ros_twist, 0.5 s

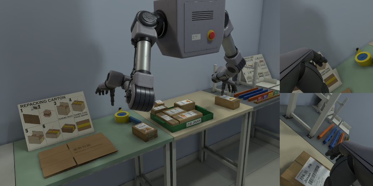R 330 -696 933, -1 0 -100, 9 -100 0, 96, tips 15 -13 123, 26 105 125, 5 106 126, -16 107 122, -39 99 105. L 329 320 1121, 31 0 -95, -95 0 -31, 96, tips 15 12 123, 26 -105 124, 5 -106 125, -16 -106 122, -40 -102 103. Base. Camera -838 739 1548, 84 -45 -32, -49 -87 -6

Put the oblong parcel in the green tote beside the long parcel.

right_twist: {linear: {x: 0.001, y: 0.001, z: -0.085}, angular: {x: -0.01, y: -0.02, z: 0.02}}
right_gripper: {position: 0.096}
right_thumb: {thumb_x: 0.000, thumb_y: 0.000, thumb_z: 0.000}
right_index: {index_x: 0.000, index_y: 0.000, index_z: 0.000}
right_middle: {middle_x: 0.000, middle_y: 0.000, middle_z: 0.000}
right_ring: {ring_x: 0.000, ring_y: 0.000, ring_z: 0.000}
right_little: {little_x: 0.000, little_y: 0.000, little_z: 0.000}
left_twist: {linear: {x: 0.000, y: 0.000, z: 0.000}, angular: {x: 0.00, y: 0.00, z: 0.00}}
left_gripper: {position: 0.096}
left_thumb: {thumb_x: 0.000, thumb_y: 0.000, thumb_z: 0.000}
left_index: {index_x: 0.000, index_y: 0.000, index_z: 0.000}
left_middle: {middle_x: 0.000, middle_y: 0.000, middle_z: 0.000}
left_ring: {ring_x: 0.000, ring_y: 0.000, ring_z: 0.000}
left_little: {little_x: 0.000, little_y: 0.000, little_z: 0.000}
cmd_vel: {linear: {x: 0.000, y: 0.000}, angular: {z: 0.000}}
